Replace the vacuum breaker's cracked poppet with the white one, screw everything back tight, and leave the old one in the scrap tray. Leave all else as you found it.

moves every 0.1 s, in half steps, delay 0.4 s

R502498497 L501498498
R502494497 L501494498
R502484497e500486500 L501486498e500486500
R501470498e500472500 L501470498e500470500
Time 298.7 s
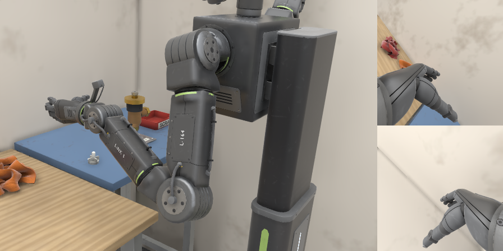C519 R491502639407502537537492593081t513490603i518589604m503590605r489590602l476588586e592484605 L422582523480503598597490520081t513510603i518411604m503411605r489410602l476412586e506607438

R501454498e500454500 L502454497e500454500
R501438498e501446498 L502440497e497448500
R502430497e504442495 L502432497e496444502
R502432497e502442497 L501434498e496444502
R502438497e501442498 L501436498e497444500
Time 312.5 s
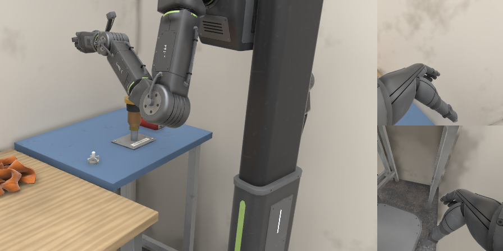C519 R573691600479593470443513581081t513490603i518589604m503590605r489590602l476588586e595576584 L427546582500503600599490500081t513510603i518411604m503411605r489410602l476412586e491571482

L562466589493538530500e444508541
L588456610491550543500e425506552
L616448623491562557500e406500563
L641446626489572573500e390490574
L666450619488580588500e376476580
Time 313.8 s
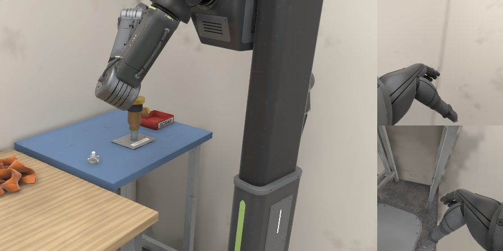C519 R573691600479593470443513581081t513490603i518589604m503590605r489590602l476588586e595576584 L476534619553545572545557432081t513510603i518411604m503410605r489410602l476412586e456567507

L467612437502584617500e416348518
L434600430501578604500e432352503
L410586430498572592500e447360494
L397570431495564578500e461370486
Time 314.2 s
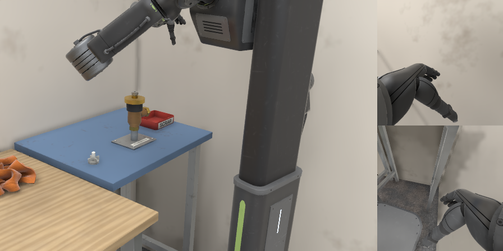C519 R573691600479593470443513581081t513490603i518589604m503590605r489590602l476588586e595576584 L495546617535579550462561430081t513510603i518411604m503410605r489410602l476412586e437549517

L393554433495556565500e472384477
L397538438494548553500e480396473
L407526445495540541500e488416472
L421516453497532532500e493432475
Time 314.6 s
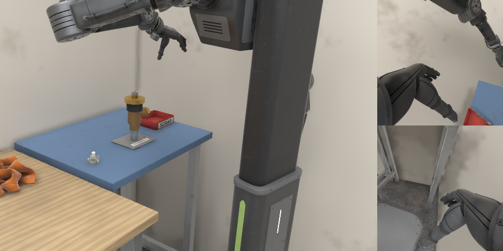C519 R573691600479593470443513581081t513490603i518589604m503590605r489590602l476588586e595576584 L488563607503591542412522458081t513510603i518411604m503410605r489410602l476412586e425527519

L438510463498524523500e497448480
L455506473498516516500e501464486
hold
L486502492
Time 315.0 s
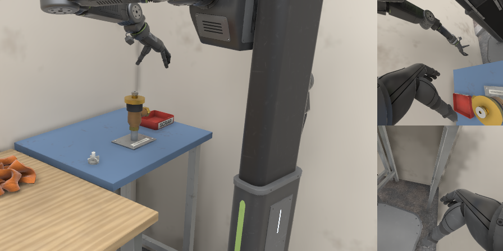C519 R573691600479593470443513581081t513490603i518589604m503590605r489590602l476588586e595576584 L472570598486590542402492485081t513510603i518411604m503410605r489410602l476412586e421510515

L492502497499502502500
L497500498
L498500499
hold
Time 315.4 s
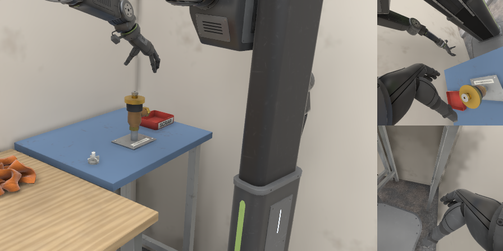C519 R573691600479593470443513581081t513490603i518589604m503590605r489590602l476588586e595576584 L464571593481588543402481495081t513510603i518411604m503410605r489410602l476412586e421504512

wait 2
Li501500500r500509501l500502501
Lm501500500r500536496l502520506
Li502500500m502500500r502554473l505545497
Lr502544457l506551473
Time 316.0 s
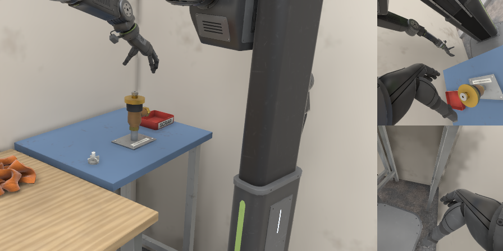C519 R573691600479593470443513581081t513490603i518589604m503590605r489590602l476588586e595576584 L463571593481588543402480496081t513510603i518411604m503410605r489410602l476412586e421503512

Lr502520462l504532460
Ll501510469
Ll500500488
Li500501500r500499496l500500496
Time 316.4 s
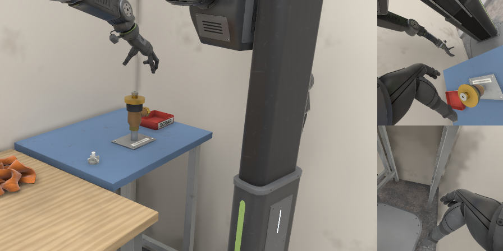C519 R573691600479593470443513581081t513490603i518589604m503590605r489590602l476588586e595576584 L463571593481588543402480496081t513510603i519411604m505410605r490458587l480447589e421503512

L497492500497506500500t500494501i500509501m500506500
L496480502496514499500t500489501i500514501m500512500
L491480509492532501500t500489501i500514501m500512500
L488490516487550501500t500488500i500512500m500512500
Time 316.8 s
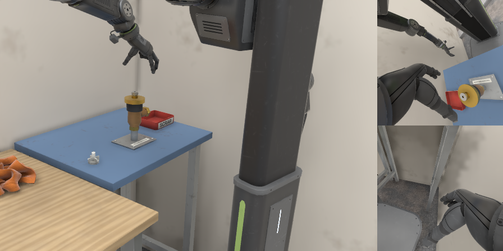C519 R573691600479593470443513581081t513490603i518589604m503590605r489590602l476588586e595576584 L463571593481588543402480496081t513511603i520411604m505410605r491467558l482468552e421503512

L485510524483574503500t500488500i500511500m500512500
L485526528476594505500t500488500i500509500m500512500e511514611
L485540528476610510500t500495500i500505500m500505500e520506633
L487546528475618514500t500496500m500505500e535482653
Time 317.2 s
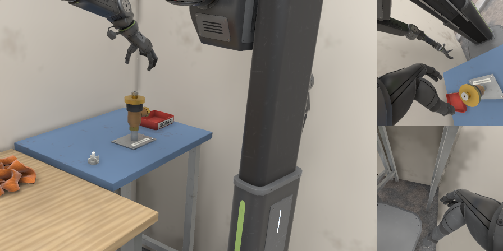C519 R573691600479593470443513581081t513490603i518589604m503590605r489590602l476588586e595576584 L463569593484589542402480506063t513500605i520426606m505422605r492466556l482468550e420503513

L488548526477622518500t500497500e552456661
L489548522481624523500t499500500i500501500m500501500e566444661
L489548519486622527500t500492499i500505499m500504499r500500499l500499499e574450644
L488548516489620529500t500498500i500501500m500501500r500500499e574464623
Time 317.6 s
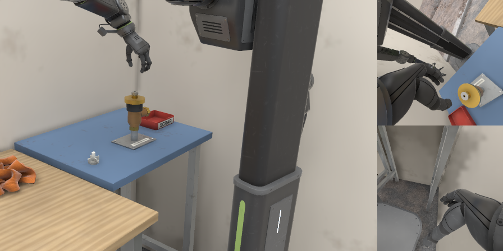C519 R573691600479593470443513581081t513490603i518589604m503590605r489590602l476588586e595576584 L461573597501594535418480554041t513488605i520436606m505434605r492466556l482468550e421504527

L489548515495610528500i500499500r501500500e567482598
L490546510498596526500r500500501l501500501e555490571
L493542507500574520500m500499500e538502547
L495536504502550514500e525510530
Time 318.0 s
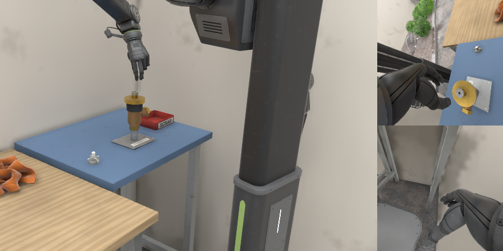C519 R573691600479593470443514581081t513490603i518589604m503590605r489590602l476588586e595576584 L460581601509597522470482594033t513484604i520439605m505438605r492466555l482467550e430498551

L497528500501528508500e516510519
hold
hold
hold
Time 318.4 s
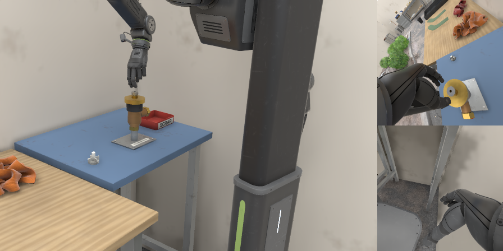C519 R573691600479593470443513581081t513490603i518589604m503590605r489590602l476588586e595576584 L459588602506598516521483596035t513484605i520437605m505437605r492466556l482467550e438496564

hold
hold
hold
hold
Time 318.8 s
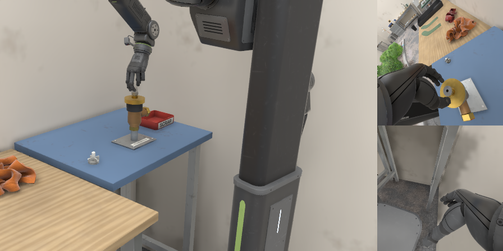C519 R573691600479593470443513581081t513490603i518589604m503590605r489590602l476588586e596576584 L458591603505599516529483594035t513484605i520437605m505437605r492466556l482467550e440497566

hold
L498500496
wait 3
L498502499t500499500i500501500
L498512499t500497500m500501500r500500499
L499524502500502500500t501490498i500505499m500504499r500500498l500500498
L499530502t500497500i500502500m500501500r500500499l500500499
L498528499t500502500m500501500
L500520497r500500501l500500501
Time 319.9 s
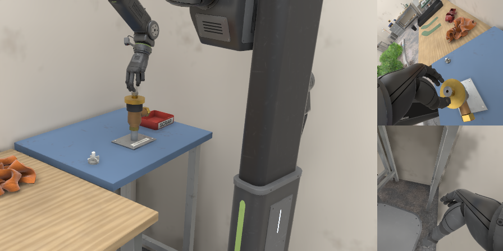C519 R573691600479593470443513581081t513490603i518589604m503590605r489590602l476588586e596576584 L458591602505599516529483594035t512484605i520437605m505437605r492466556l482467550e440497566

Li500499500
Lt500501500
hold
hold
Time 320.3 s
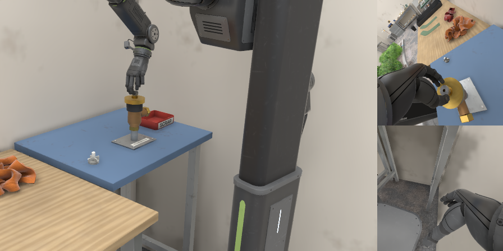C519 R573691600479593470443513581081t513490603i518589604m503590605r489590602l476588586e596576584 L458595603505599516530483594028t513480604i520440605m505439605r492466555l482467549e441500567

L498500499501498498500t500495500i500505500m500504500
hold
L498500499501496498500i500505500m500504500
Lt500496500i500505500m500504500
L500500497500496500500t500496500i500505500m500504500
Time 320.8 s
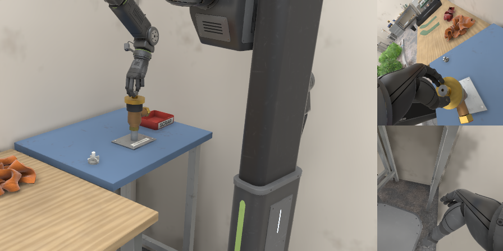C519 R573691600479593470443513581081t513490603i518589604m503590605r489590602l476588586e596576584 L458596603505599516530483594031t513482604i520439605m505439605r492466556l482467550e441501567

L500500497500496500500t500501500i500503500m500505500
L500500497500494500500t500499500m500501500
L501500498500490500500t501492498i499504499m500502499r500500499l500500499
L501500498500480500500t502484496i499507498m500505498r500500497l500500498
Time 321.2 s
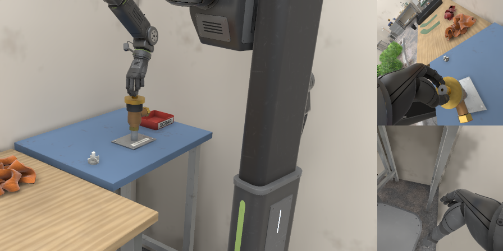C519 R573691600479593470443513581081t513490603i518589604m503590605r489590602l476588586e596576584 L458596603506598517528482594020t513478604i520445606m505444605r492466556l482467550e441501567

L501500498500468500500t502481494i499509497m500507497
L501500498500450500500l501500498e495508494
L501500498500428500500t502482494i498510497m499508497r500500498l501499498
L502500497502400501500r500500498e482512480
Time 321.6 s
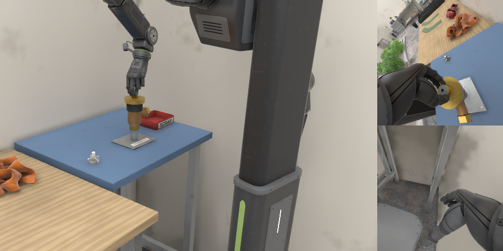C519 R573691600479593470443513581081t513490603i518589604m503590605r489590602l476588586e596576584 L458596603505598517525483595019t513477604i520446606m505446605r492466555l482467550e440502567

L502500497500372500500r500500498l500500498
L504500498501354498500e466512455
L503500500501346498500i498510497r500500498l500500498
L502500501501344498500e455516433
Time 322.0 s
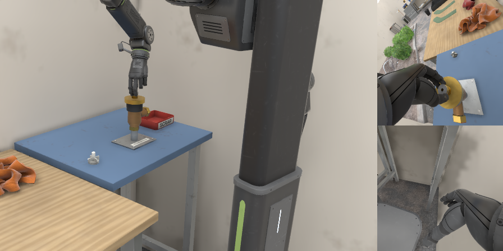C519 R573691600479593470443513581081t513490603i518589604m503590605r489590602l476588586e595576584 L458596603500599517498483598017t512476604i521447605m505446605r492466552l482466547e440503566

L502500501500342497500
L500500503500342497500r500499498l500499498
L499500502500340497500
L498500503500340500500e465494423
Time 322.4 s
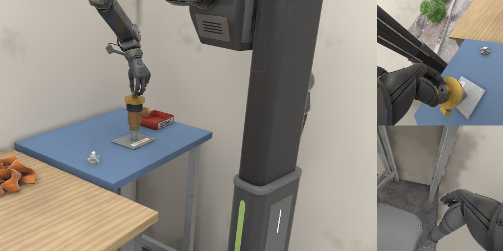C519 R573691600479593470443513581081t513490603i518589604m503590605r489590602l476588586e595576584 L458596603487598513431482570017t512476604i520447605m505447605r492467550l482466545e435505560

L496500502501342498500e469496426
L496500502501352498500r500499499e476488441
L497500500502364497500e484496454
L500500500502368497500e485530442
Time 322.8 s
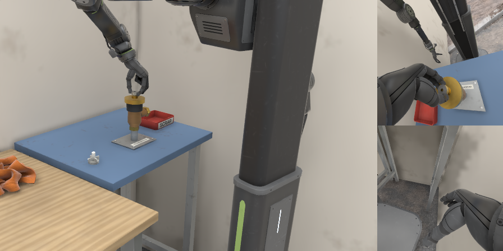C519 R573691600479593470443513581081t513490603i518589604m503590605r489590602l476588586e596576584 L458596603482598499402482494017t512476604i520447606m504447605r492466548l482465543e428506549

L498500499502362497500e487566432
L496500499503352500500
L493500500503342502500
L491500499504338505500e513582485
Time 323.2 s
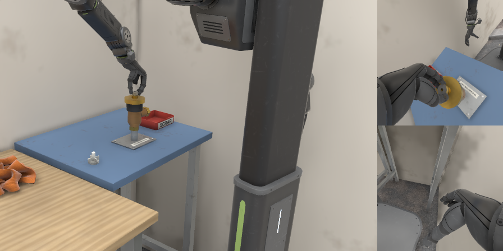C519 R573691600479593470443513581081t513490603i518589604m503590605r489590602l476588586e595576584 L458596603488598486435481426017t512476604i520447606m504446605r492465547l482465543e424505539

L492500497504338505500t506483495m501510497r499499500e519566514
L494500495502338504500e521532552
L495500496502338501500e525490589
L498502496500340503500e530446623
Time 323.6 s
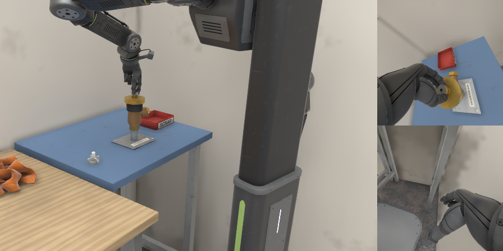C519 R573691600479593470443514581081t513490603i518589604m503590605r489590602l476588586e596576584 L459596603502598481504481402017t510475604i520447606m504445605r492465547l482465543e423515530

L499500494499340504500e540416640
L497500493496340505500e553406642
L499500492496340505500e561408628
L500500493496362505500e556432597
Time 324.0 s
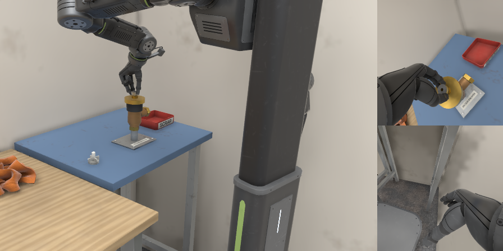C519 R573691600479593470443514581081t513490603i518589604m503590605r489590602l476588586e595576584 L458596603516598489577480440017t513476604i520446606m506446605r491464547l482465543e426522535

L499500494496406505500
L500500497498450503500
hold
hold
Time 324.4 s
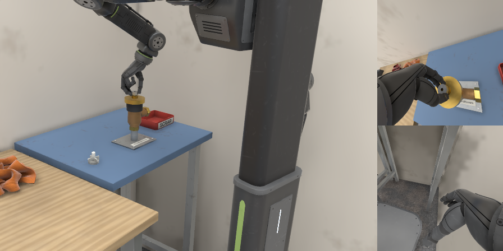C519 R573691600479593470443514581081t513490603i518589604m503590605r489590602l476588586e595576584 L458596603519598504596480518017t513476604i520446606m506446605r491464547l482465543e432509555

hold
hold
L498500499500502500500t501490497i499506498m499504498
L498500499500508500500t500499500i500501500m500501500
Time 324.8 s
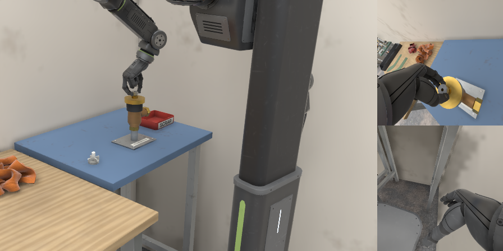C519 R573691600479593470443513581081t513490603i518589604m503590605r489590602l476588586e595576584 L458596603516598509586482547017t514476604i520447606m506447605r491464547l482465543e436505562

L498500499500528500500t500501500i500499500m500499500
L498500499500552500500t500501500i500498500m501498500e497482498
L499502502500590500500t500502500i500498500m500498500
L499502502500624500500t500502500i500497500m500497500e489460485
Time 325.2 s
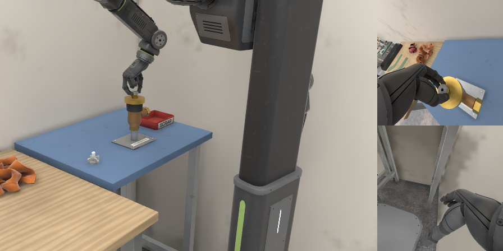C519 R573691600479593470443513581081t513490603i518589604m503590605r489590602l476588586e595576584 L458596603515598509587483547017t514476604i520446606m505447605r491464547l482465543e437505562

L499500502500648500500t499504500i500495500m500495500r500500501l500501502e468482455
L502500501500660500500t499503500r500502505l500502505e446514417
L503498500501664498500r500501504l500501503e433548380
L501498498503664500500t499500500e439558372
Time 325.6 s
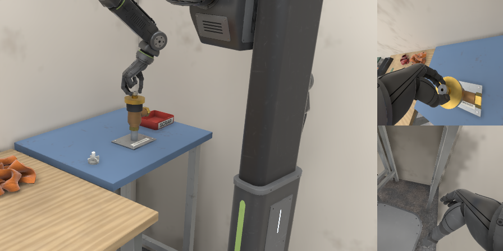C519 R573691600479593470443513581081t513490603i518589604m503590605r489590602l476588586e595576584 L458596603517598503597482519022t514479605i520444606m506444605r491464547l482465543e436503562

L498498499504664501500r500501503l501500501e453544384
L498500499504664501500e467516412
L498500499504664501500r500501503e480500442
L503500500504662498500l500500501e494466491
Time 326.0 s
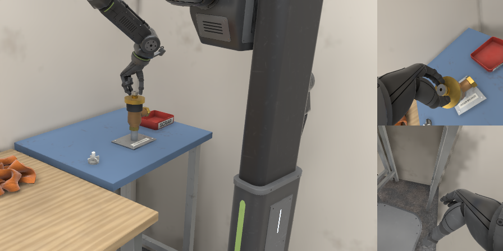C519 R573691600479593470443513581081t513490603i518589604m503590605r489590602l476588586e595576584 L459597603515598488578481441030t513482605i520439606m506440605r491465551l481467546e430503552

L502498501506644499500r500500502l500500501
L496496505507624497500i499501500l500500501e514448539
L495494506507606500500l500500501e503500510
L495496504506610499500l500500501e495562476
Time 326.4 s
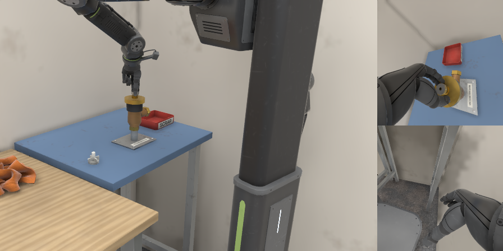C519 R573691600479593470443513581081t513490603i518589604m503590605r489590602l476588586e595576584 L459597602501598480504480402030t513482605i520439606m506439605r491467554l482467547e424507537

L498498499503630500500
L499498492501650498500l501500501
L502498494501662496500
L504498495501666496500e530534564
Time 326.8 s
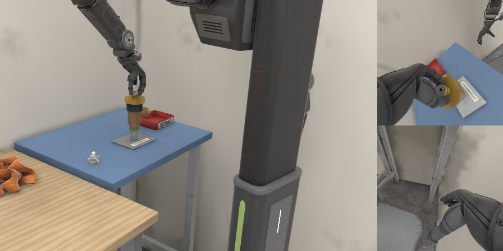C519 R573691600479593470443513581081t513490603i518589604m503590605r489590602l476588586e595576584 L458597603489598485442481421029t513482605i520440606m506439605r491467556l482467549e425501541

L502498497501666496500e535510577
L501498496500666497500e541492586
L498498496500666500500e547466596
L495498496500666500500e549454589
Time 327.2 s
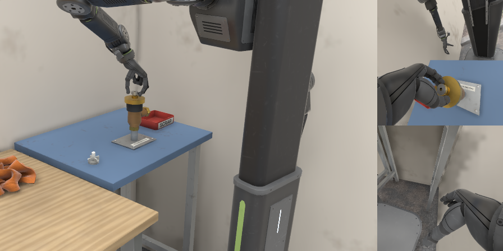C519 R573691600479593470443513581081t513490603i518589604m503590605r489590602l476588586e596576584 L458596603481598497403481484029t513482605i520440606m506439605r491467556l482467550e425513540

L494500495500666503500e548456581
L492500497500666503500e544460566
L492500497500666503500
L494498498500636503500
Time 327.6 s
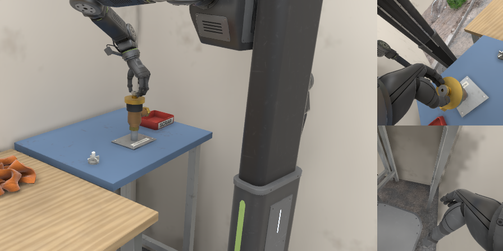C519 R573691600479593470443514581081t513490603i518589604m503590605r489590602l476588586e595576584 L459596603488598512426483565029t513482605i520440606m506439605r491467556l482467550e431513552

L494498498498588503500
L497498498499544502500
hold
L498500499
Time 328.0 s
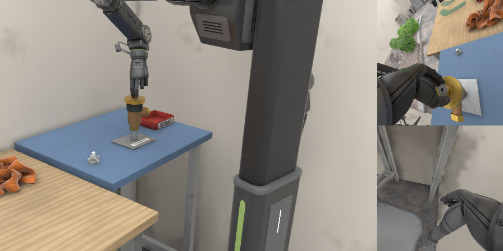C519 R573691600479593470443513581081t513490603i518589604m503590605r489590602l476588586e595576584 L458596603502598518502482598029t513482605i520440606m506439605r491467556l482467550e437507563

hold
Lt500499500i500502500m500501500
Lt500494500i500507500m500505500
L498500499500498503500
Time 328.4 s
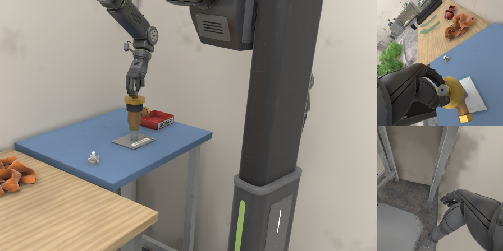C519 R573691600479593470443513581081t513490603i518589604m503590605r489590602l476588586e595576584 L458596603506598517529482594029t513482605i520440606m506439605r491467556l482467550e439505565

Lt500495500i500507500m500505500
L500500497500496503500t500500499i500502499m500505500
L500500497502492501500m500506500
L500500497500488500500t501494499i500506499m499502499
L498500499500472500500t501487497i499508498m499503498r500500498l500500499
